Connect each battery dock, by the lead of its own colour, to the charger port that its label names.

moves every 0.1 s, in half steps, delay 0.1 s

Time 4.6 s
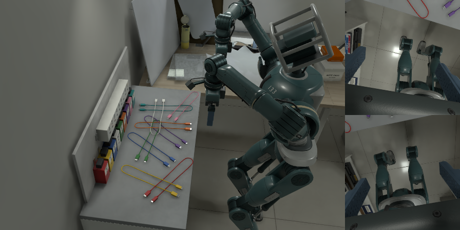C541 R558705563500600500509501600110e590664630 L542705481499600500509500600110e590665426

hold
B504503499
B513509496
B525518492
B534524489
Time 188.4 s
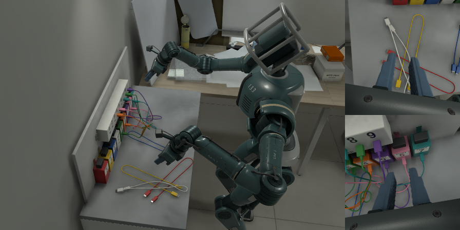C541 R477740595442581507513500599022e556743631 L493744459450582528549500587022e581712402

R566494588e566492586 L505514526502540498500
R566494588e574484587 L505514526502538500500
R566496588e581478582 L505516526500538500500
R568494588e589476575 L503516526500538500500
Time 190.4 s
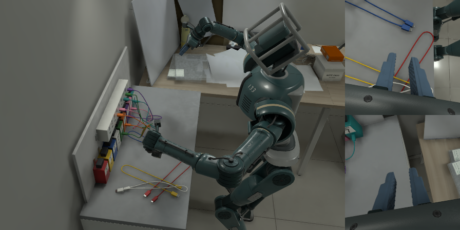C541 R518736649443582508513500599022e612726667 L498760486521582553593500464022e549709419

L503516524500538500500e463500537
L505516526500538500500
R500500500 L505514526500538500500
L505514526500538500500
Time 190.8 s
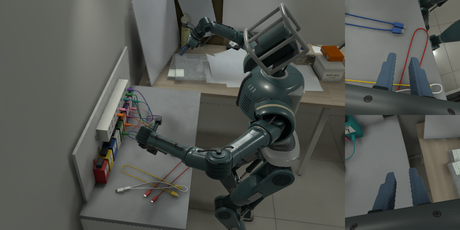C541 R518736649443582508513500599022e612726667 L499763491535582545579500439022e541710427

L503516526500538500500
L505516526500538500500
L505514526500538500500
L505514524500538500500
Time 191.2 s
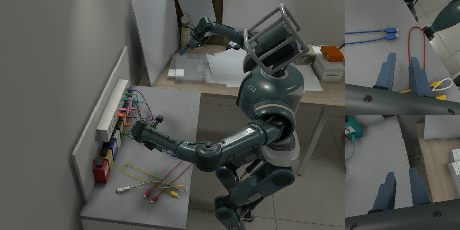C541 R518736649443582508513500599022e612726667 L500766497546582533559499419022e534712437

L503516526502538500500e471502552
L503516526502538500500
L505514526500538500500
L505516524500538500500
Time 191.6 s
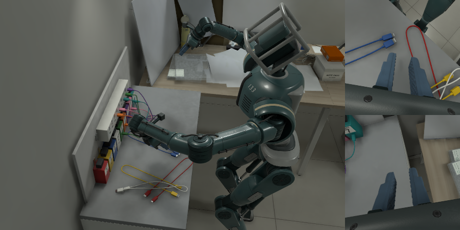C541 R518736649443582508513500599022e612726667 L500769502553582521537500407022e530713445

L505516526500538500500
L505516526500538500500
L505514526500538502500
L503514524500538502500
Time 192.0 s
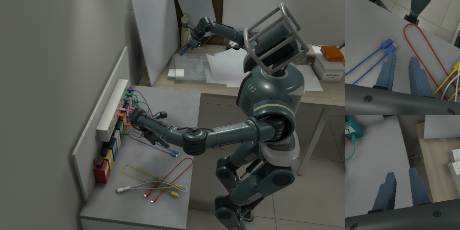C541 R518736649443582508513500599022e612726667 L502773508557582503506500400022e526715458

L503516524500538500500e489498552
L505516526500538500500e491502554
L505516526500538500500e493506551
L505518526500538500500
